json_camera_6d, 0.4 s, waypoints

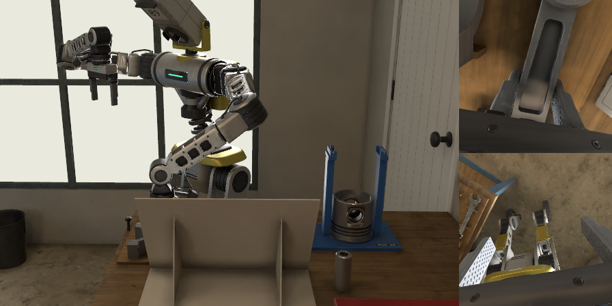R -423 -182 1845, 0 95 30, -71 -21 67, 110. L -183 249 1548, 2 95 31, -2 31 -95, 38. Base. Camera 737, 0 -95 -30
{"right": {"position": [-0.423, -0.182, 1.845], "rotation": [-0.708, 0.216, -0.673, -0.707, -0.214, 0.674], "gripper": 0.110}, "left": {"position": [-0.183, 0.249, 1.548], "rotation": [1.000, -0.009, -0.026, -0.022, 0.309, -0.951], "gripper": 0.038}, "base": [0.000, 0.000, 0.000]}

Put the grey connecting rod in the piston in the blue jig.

{"right": {"position": [-0.422, -0.183, 1.846], "rotation": [-0.707, 0.214, -0.674, -0.707, -0.213, 0.675], "gripper": 0.110}, "left": {"position": [-0.167, 0.166, 1.553], "rotation": [1.000, 0.006, -0.020, -0.021, 0.304, -0.952], "gripper": 0.028}, "base": [0.000, 0.000, 0.000]}
